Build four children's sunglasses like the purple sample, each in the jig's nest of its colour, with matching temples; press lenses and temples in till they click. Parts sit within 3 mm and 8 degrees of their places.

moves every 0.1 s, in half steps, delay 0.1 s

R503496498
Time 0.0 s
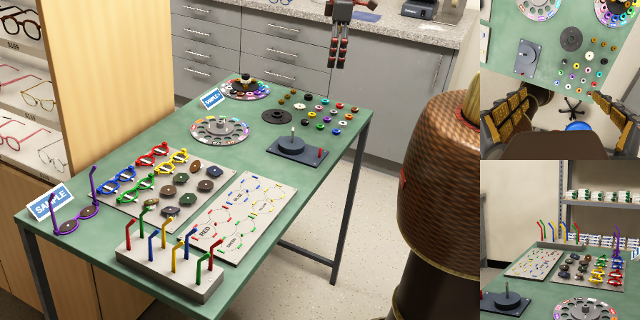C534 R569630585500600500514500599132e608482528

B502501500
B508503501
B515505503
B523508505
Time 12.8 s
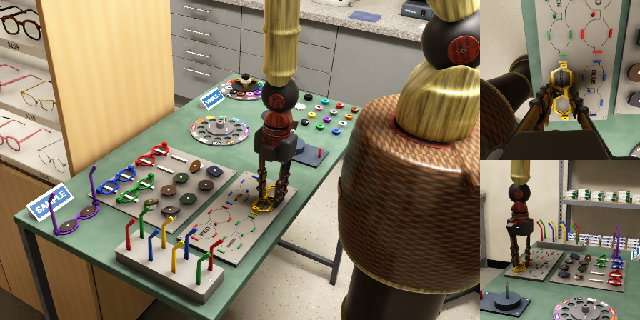C534 R520683487499600501414499551033e525510485

hold
R503502500498500497500
R503496500498500497500
R503496500499500498500
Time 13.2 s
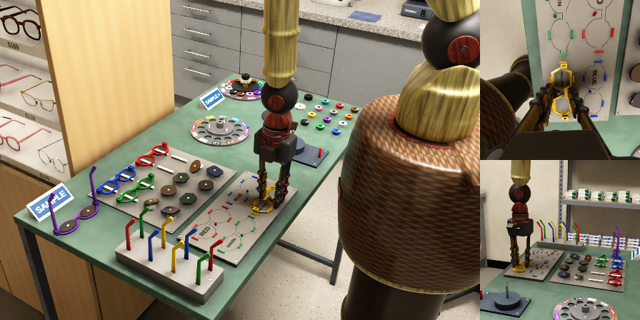C534 R520683487501600500414501550033e526510485

R503498500
R503500500
R503502500
hold
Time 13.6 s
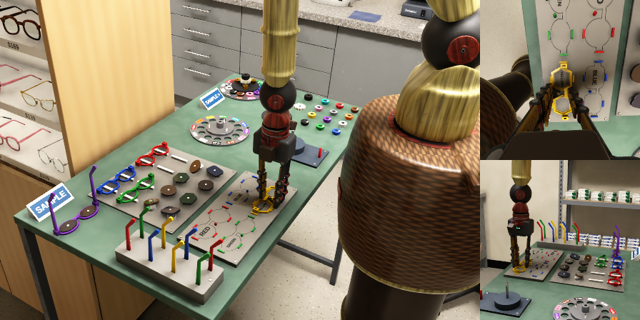C534 R520683487501600500414501550033e526510485

hold
R503502500499500498510
R503502500499500498508
hold
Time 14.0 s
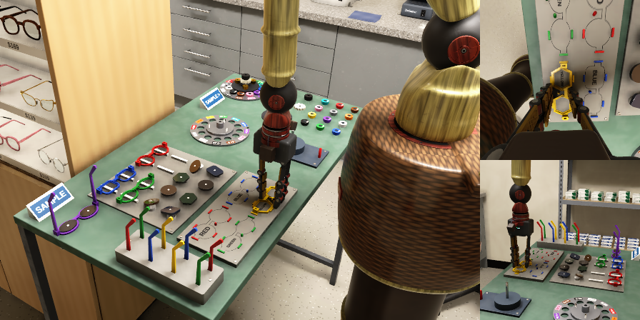C534 R520683487501600500414501550033e525510485

hold
hold
hold
hold
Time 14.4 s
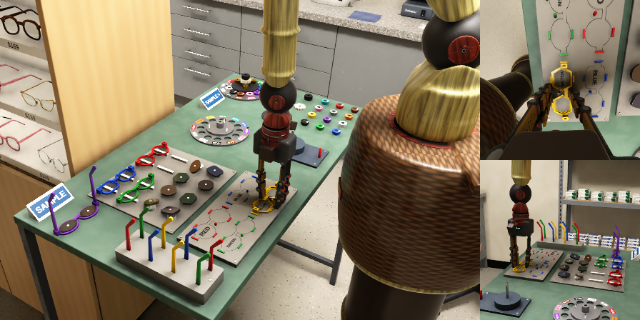C534 R520683487502600500414501550041e525510485

hold
R501482502
R496466501
R467458503
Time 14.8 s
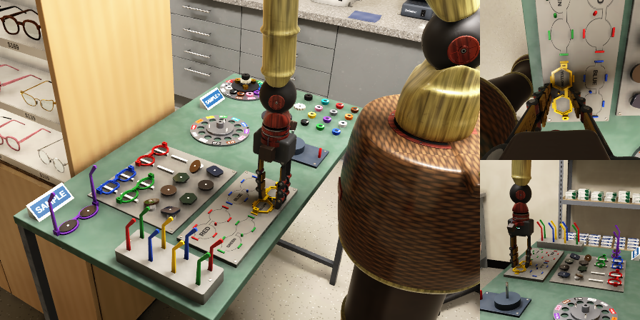C534 R520681487502600500414502550041e527507485

R435464505
R407478508
R395492509
R391498510
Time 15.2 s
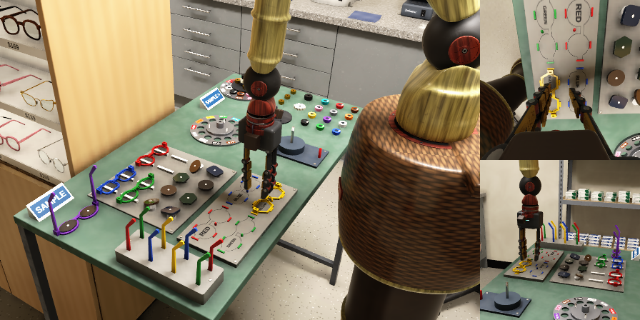C534 R505676488502600499414502550041e525505484

R392496509501500502500
R393496511
R395496509
R393496511
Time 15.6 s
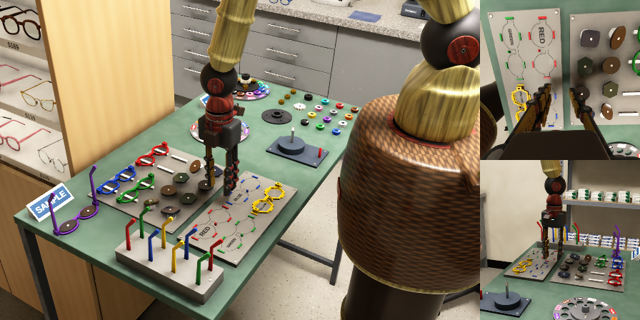C534 R482676490502600500414502550041e519510483

R392496509500500503500
R393498511
R392498509
R393496511
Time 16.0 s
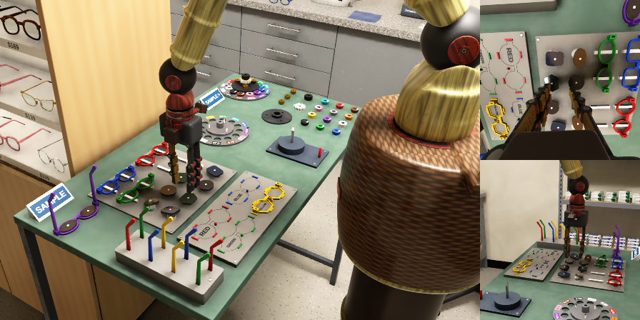C534 R459676491502600500414502550041e511518483

R398496510
R414498507501500504500
R435502505
R463504504
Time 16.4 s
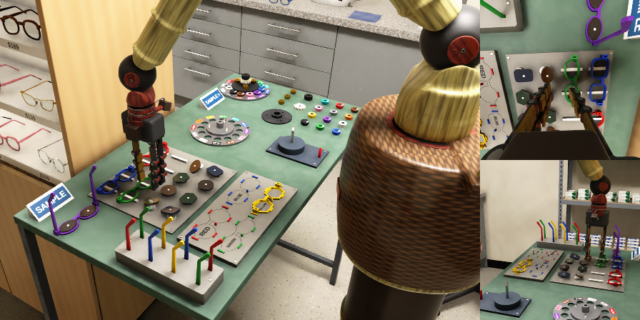C534 R439676493502600500414501550041e505527484

R480504503
R493502501
hold
hold
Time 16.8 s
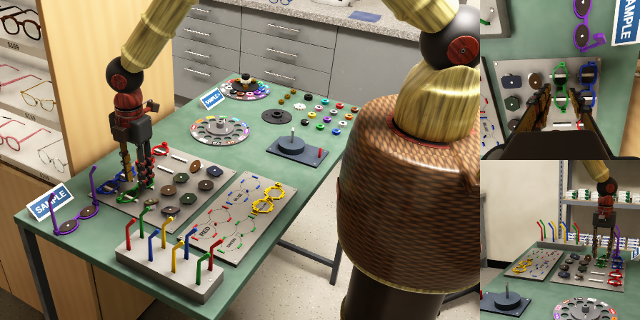C534 R435677493501600500414501550041e504529484

hold
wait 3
R504508502
R504518502
R506522501
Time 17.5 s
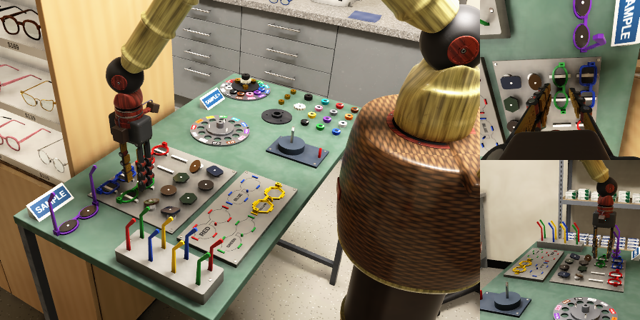C534 R435679493501600500414500550041e503530484

R501514502500500500483
R503508500
R503504500
hold
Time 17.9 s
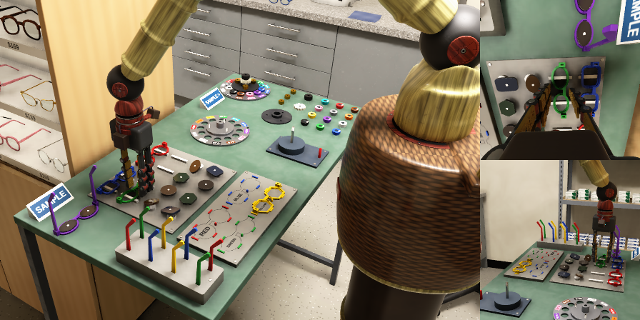C534 R435682493501600500414501550040e502533484

Re504518499
hold
hold
R503496500500500500494
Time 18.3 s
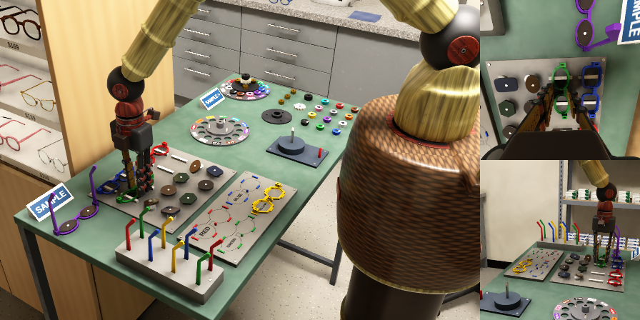C534 R435682493501600500414501550029e503533484

hold
hold
R506480501
R512464496
R536462481
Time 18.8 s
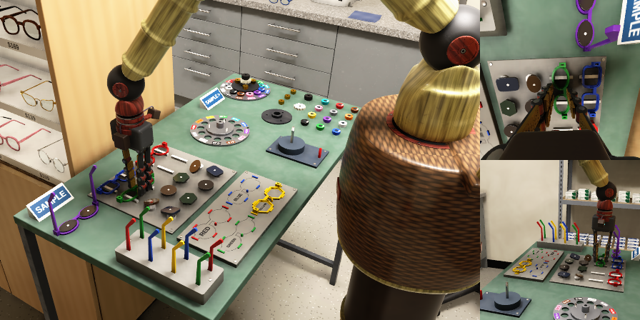C534 R436679493500600500414500550029e504530483

R567476462
R590488449
R597494446
R599498444
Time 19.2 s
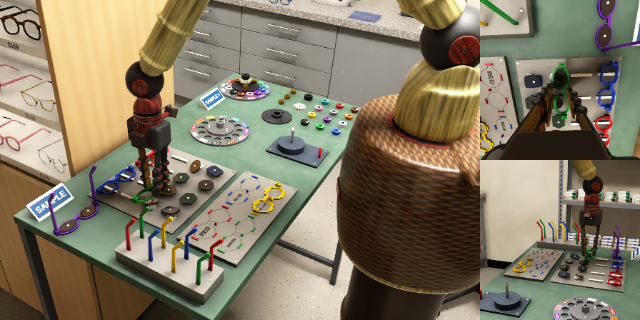C534 R452676483500600501414500550029e511520478

R599498444
R599498444
R600498446499502498500
R600498446
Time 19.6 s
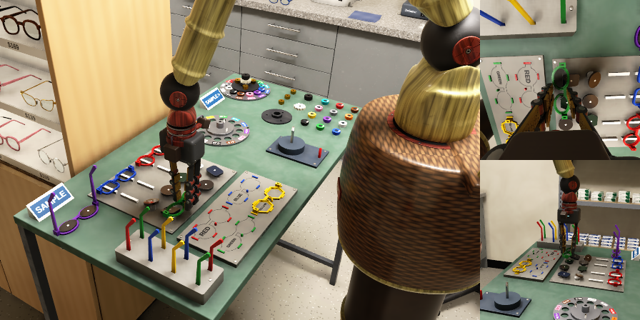C534 R472677471500600501414500551029e517513471

R599496444
R597498446
R596498447
R580500457
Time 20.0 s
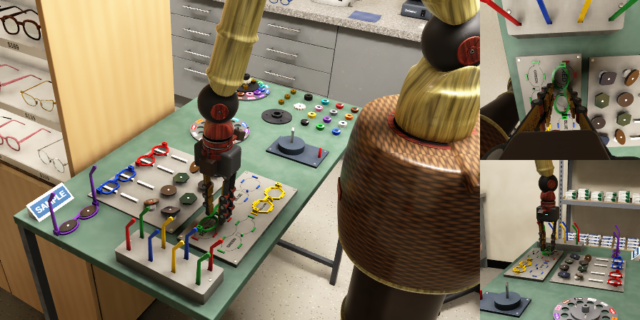C534 R492677460500600501414500551029e524508462

R561502467
R538510483
R515512493
R506508501
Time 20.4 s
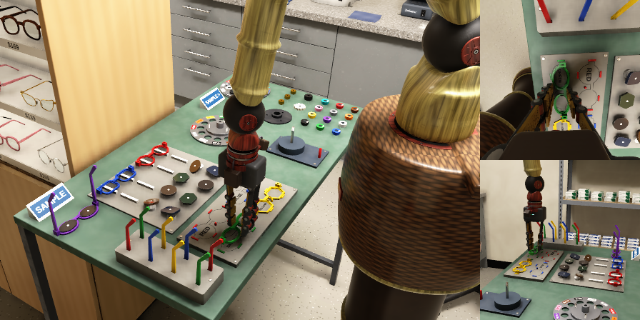C534 R500679455501600500414500551029e525508458

hold
R504496502
hold
hold
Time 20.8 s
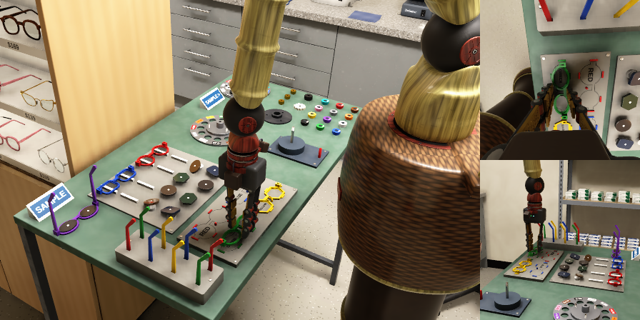C534 R500679455501600500414501551029e525509458

hold
hold
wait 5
R501504502
R501512502
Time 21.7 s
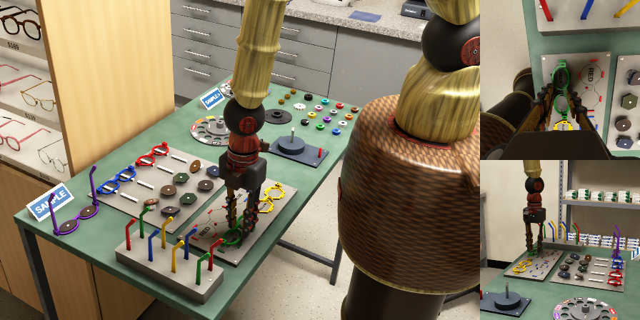C534 R500679455501600500414501551029e525509458

R501512502
R500508500
R501504502
R504504502
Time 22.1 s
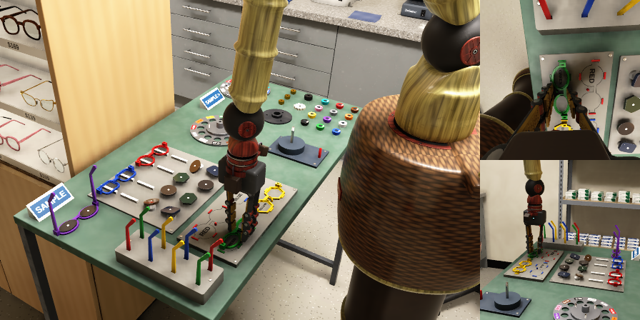C534 R500682454501600500414501551029e523511458

R504502502
R503502500
R501500502
hold
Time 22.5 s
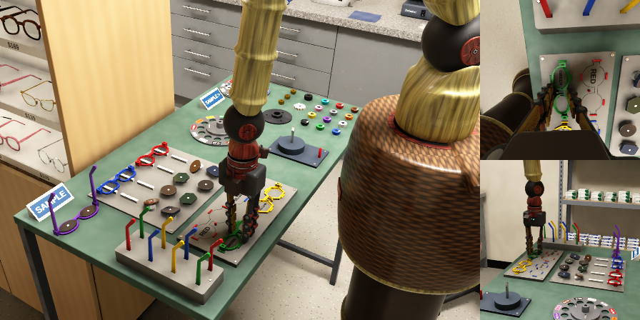C534 R500683454501600500414501551029e523512458

hold
R501500502500500500510
R503500500500500500508
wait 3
R502498503
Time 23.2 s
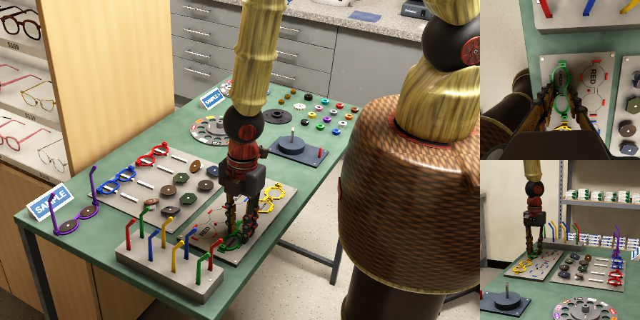C534 R500683454501600500414501551034e523512458

hold
hold
hold
hold
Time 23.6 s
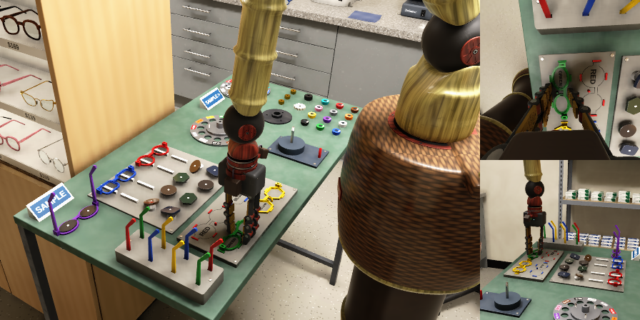C534 R500683454501600500414501551037e523512458

R502482503
R497464505
R472456517
R446464532498500501511
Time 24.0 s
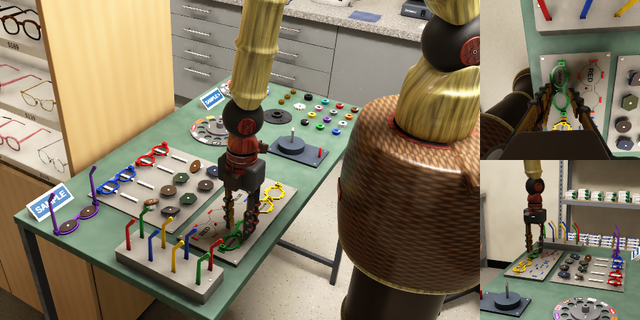C534 R498678456501600500414500551037e525508459

R425478547
R413490554500500500500
R410496557
R411498555
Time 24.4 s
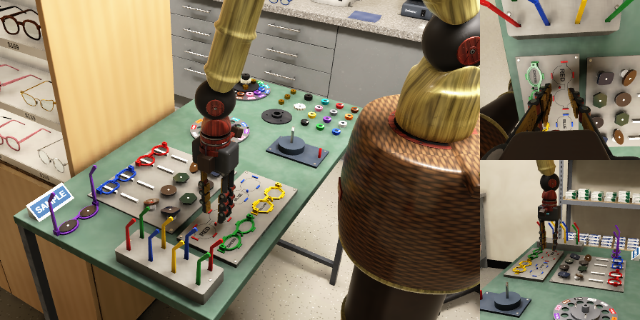C534 R481676466501600499414501551039e521510467

R413496554
R413496554
R411496555
R411496555
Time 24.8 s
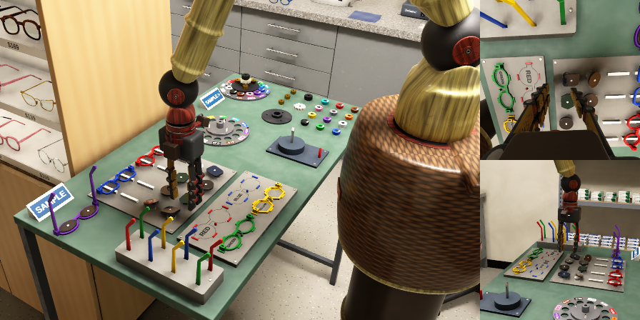C534 R462676477501600500414501551048e515516475

R410496554
R411496555
R413498554
R411496555
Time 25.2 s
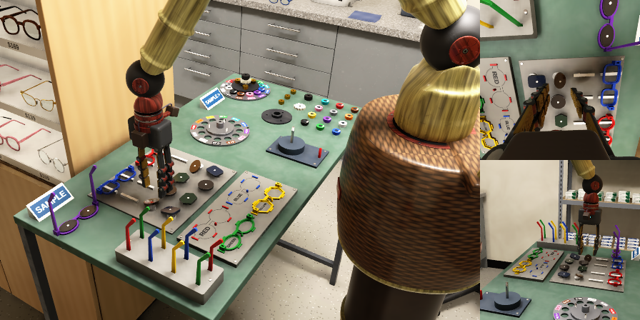C534 R443675488501600500414501551048e508524481

R413496554
R414496553
R430498543
R448502534
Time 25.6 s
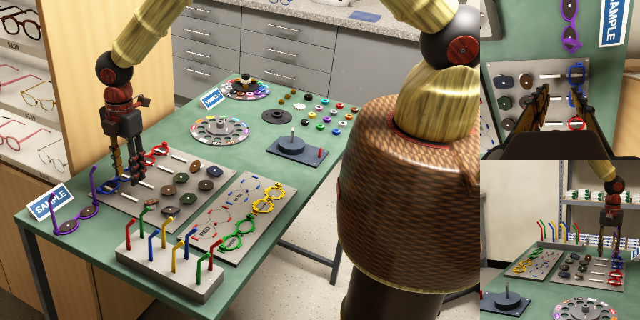C534 R425676499501600499414501551048e502535486

R468502521
R483504511
R494500505
hold
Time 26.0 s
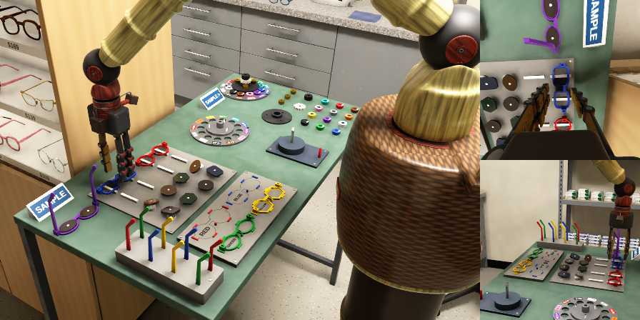C534 R420677502501600500414501551048e500539488

hold
hold
R503510500
R503522500
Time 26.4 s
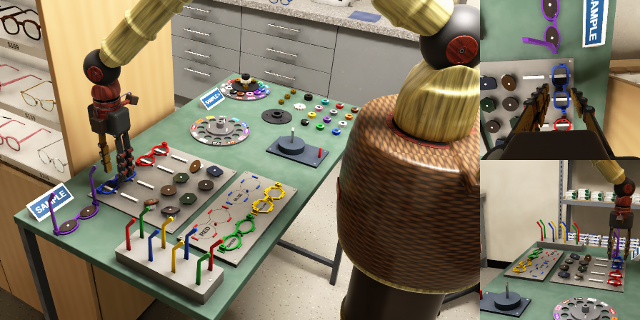C534 R420677502500600500414500551048e500540488

R504526499
R502516499501500502485
R503506500
R504502499
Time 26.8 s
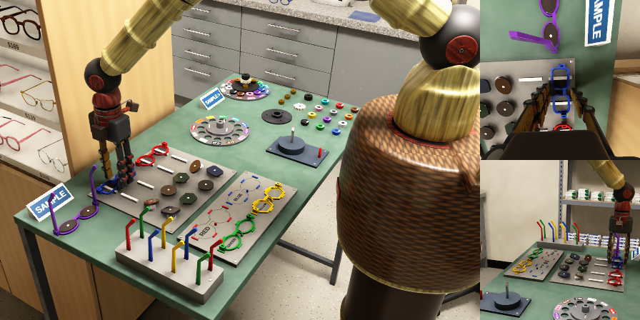C534 R420682502500600500414500551048e499543488

R503500500
hold
hold
hold
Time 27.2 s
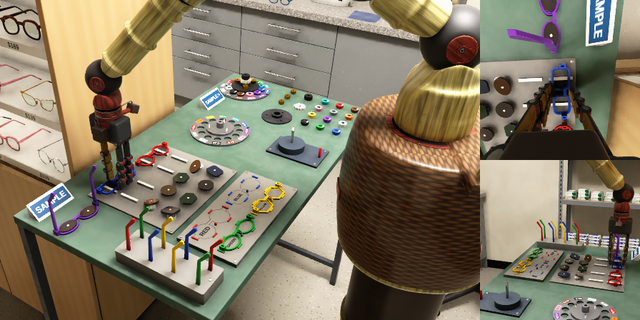C534 R420682502500600500414500551037e499543488

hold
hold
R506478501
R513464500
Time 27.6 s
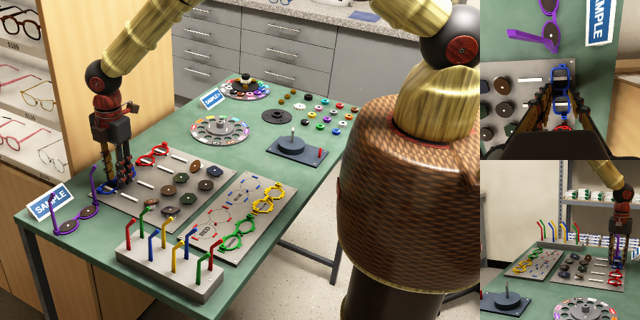C534 R421682502500600500414500551037e499542488

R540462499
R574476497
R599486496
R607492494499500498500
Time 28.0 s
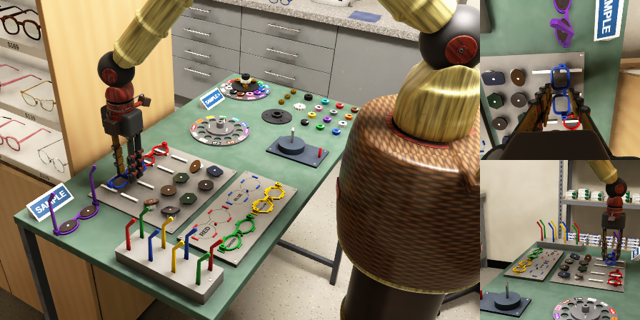C534 R433676501499600501414499551037e505530488

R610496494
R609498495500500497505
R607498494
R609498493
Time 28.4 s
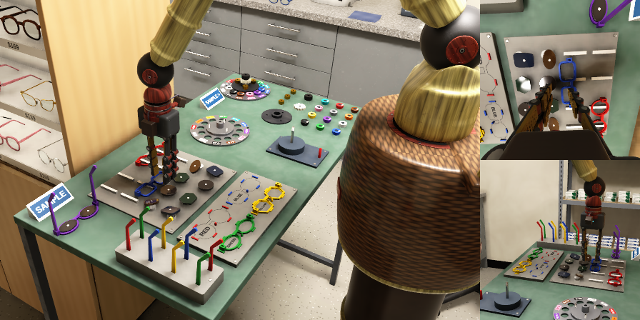C534 R455677499500600501414499551033e513520488

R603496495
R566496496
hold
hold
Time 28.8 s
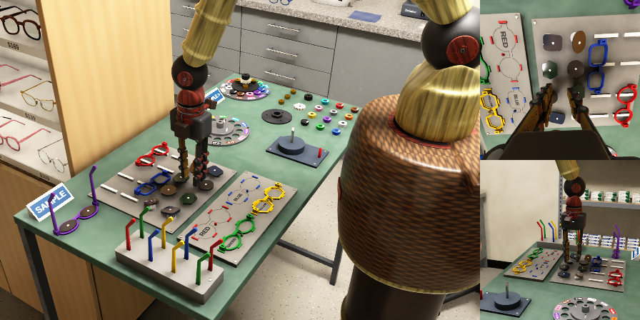C534 R470676498500600501414499551033e518515488

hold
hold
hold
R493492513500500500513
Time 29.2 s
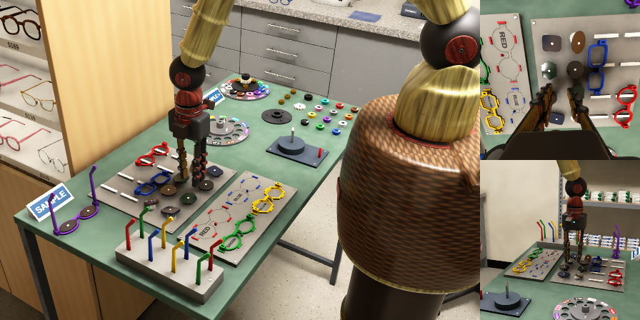C534 R469677498501600501414500551033e518515488

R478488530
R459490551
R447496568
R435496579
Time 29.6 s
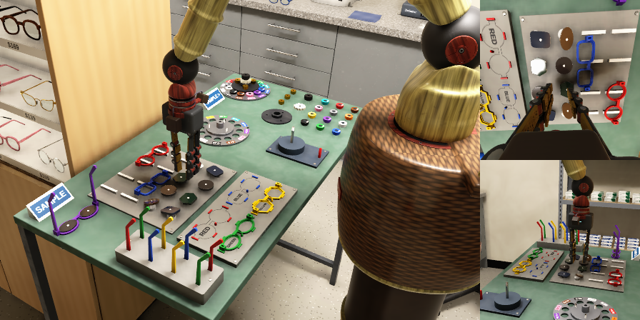C534 R461675508501600500414501551035e516518493

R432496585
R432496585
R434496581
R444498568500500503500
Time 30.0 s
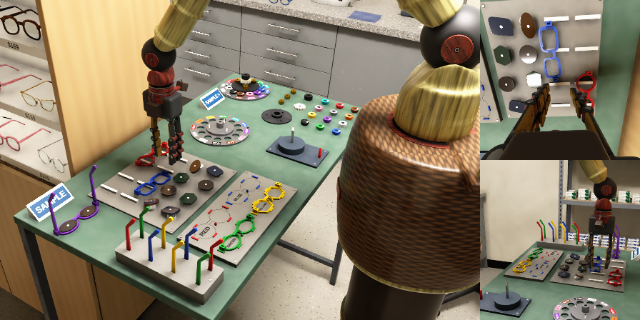C534 R447675525501600500414501551046e511527502

R459500551
R476504531
R487502518
R497502505
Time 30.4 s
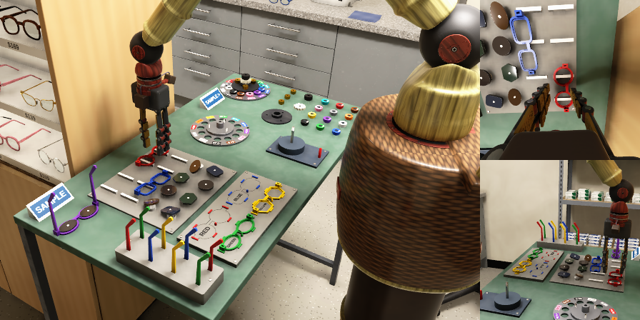C534 R440677533501600499414501551046e509532506

hold
hold
hold
hold
hold
